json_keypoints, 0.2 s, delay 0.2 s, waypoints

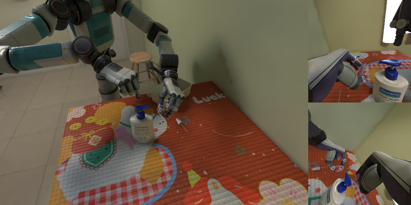R 540 -331 979, 36 0 -93, 93 0 36, 0, tips 21 45 80, 18 50 119, 6 37 87, -9 31 78, -19 32 71. L 612 -272 888, -9 -64 -76, -87 42 -25, 21, tips 15 -30 121, 23 -66 123, 7 -66 122, -8 -29 64, -17 -31 56. Camera 834 -674 1319, -42 64 -64, 86 51 -6
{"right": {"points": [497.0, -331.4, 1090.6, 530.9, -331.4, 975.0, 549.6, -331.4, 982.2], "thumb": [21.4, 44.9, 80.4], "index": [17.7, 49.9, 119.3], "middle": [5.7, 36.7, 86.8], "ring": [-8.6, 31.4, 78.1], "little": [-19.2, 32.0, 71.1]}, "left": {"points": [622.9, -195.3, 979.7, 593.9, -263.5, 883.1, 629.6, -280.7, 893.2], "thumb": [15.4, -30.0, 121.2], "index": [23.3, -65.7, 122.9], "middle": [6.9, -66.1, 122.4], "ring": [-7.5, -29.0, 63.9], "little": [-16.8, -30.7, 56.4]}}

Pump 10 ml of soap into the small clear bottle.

{"right": {"points": [498.2, -331.2, 1058.0, 532.0, -331.2, 942.5, 550.7, -331.2, 949.6], "thumb": [21.6, 45.1, 80.5], "index": [17.3, 50.2, 119.0], "middle": [5.8, 36.6, 86.8], "ring": [-8.4, 31.3, 78.2], "little": [-19.0, 32.0, 71.0]}, "left": {"points": [599.3, -213.4, 980.6, 575.9, -284.2, 885.7, 599.1, -295.4, 892.0], "thumb": [16.5, -55.0, 111.2], "index": [22.1, -50.6, 118.8], "middle": [5.8, -51.3, 116.4], "ring": [-7.9, -28.9, 63.1], "little": [-16.5, -30.5, 58.2]}}
